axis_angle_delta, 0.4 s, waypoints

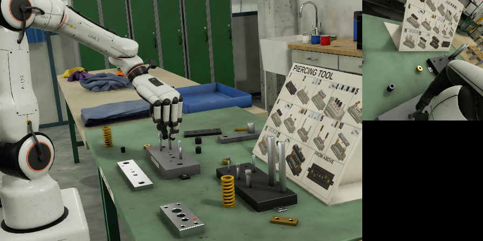R 479 145 81, 1 -2 -100, 56 -83 2, 0, tips 22 52 176, 23 76 178, 9 64 89, -15 60 80, -31 59 72. Base. Camera 128 -1206 469, 27 93 -24, 95 -30 -9

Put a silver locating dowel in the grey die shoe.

position: 0.0 0.0 -1.1; thumb: 0.1 1.0 -0.3; index: 0.2 -1.0 -0.3; middle: 0.0 -0.1 0.0; ring: 0.0 0.0 0.0; little: 0.1 0.0 0.0
base: 0.0 0.0 0.0
